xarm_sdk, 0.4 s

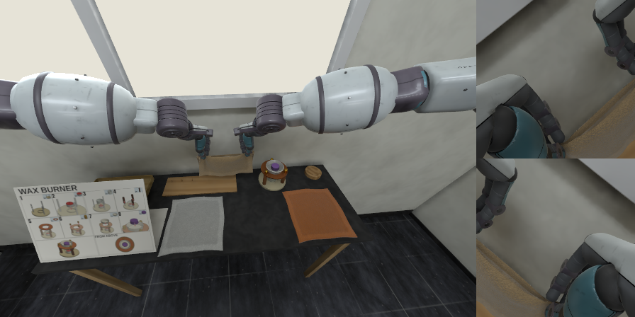R 671 -91 266, 1 0 -100, 98 20 1, 2, tips 23 50 152, 30 72 154, 6 72 153. L 669 90 266, 0 0 -100, -98 20 0, 0, tips 22 -51 152, 29 -73 154, 6 -70 153. Base. Head -5 42. Camera 159 -9 693, 74 -6 -67, -9 -100 0
right.set_servo_cartesian([670.8, -90.7, 266.3, 179.6, 0.2, 101.8])
right.set_gripper_position(13)
right.move_thumb(22.6, 49.7, 151.7)
right.move_index(29.8, 72.1, 154.3)
right.move_middle(5.7, 71.7, 153.1)
left.set_servo_cartesian([668.6, 90.1, 266.4, -179.8, 0.1, -101.3])
left.set_gripper_position(0)
left.move_thumb(21.7, -51.3, 151.7)
left.move_index(29.3, -72.6, 154.3)
left.move_middle(5.5, -69.9, 153.4)
base.move(0.0, 0.0, 0.0)
head.move(-5.0, 42.0)

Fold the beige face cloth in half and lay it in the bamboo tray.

right.set_servo_cartesian([671.0, -90.0, 266.2, 179.6, 0.3, 101.8])
right.set_gripper_position(0)
right.move_thumb(24.3, 67.6, 144.3)
right.move_index(28.8, 56.8, 148.1)
right.move_middle(6.3, 67.6, 151.0)
left.set_servo_cartesian([668.7, 91.5, 266.0, -179.8, 0.0, -101.3])
left.move_thumb(24.5, -70.5, 143.7)
left.move_index(28.8, -56.4, 148.3)
left.move_middle(6.1, -65.2, 151.3)
base.move(1.0, 60.1, 0.0)
